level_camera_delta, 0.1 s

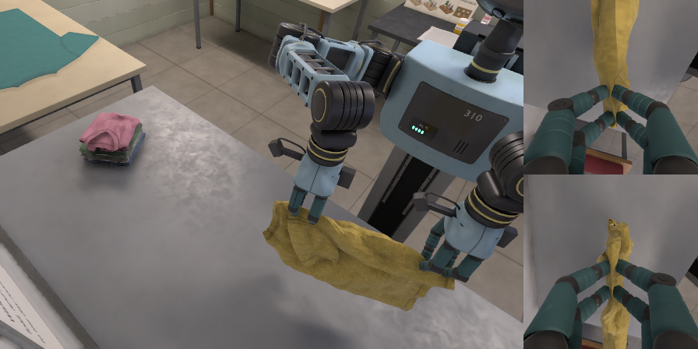R 121 474 343, -5 99 -10, 42 11 90, 0, tips 17 -5 131, 19 11 131, -19 9 130, -19 -6 130. L 335 475 248, -5 99 -10, 42 11 90, 0, tips 19 7 130, 19 -9 130, -19 -2 130, -19 13 130. Base. Camera 787, 6 74 67, 100 -9 0

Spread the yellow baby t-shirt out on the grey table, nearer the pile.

R500498506497517502500t501538466i500450446m500453447r500546446 L484498474496517502500t500463468i500548446m500544443r500451449
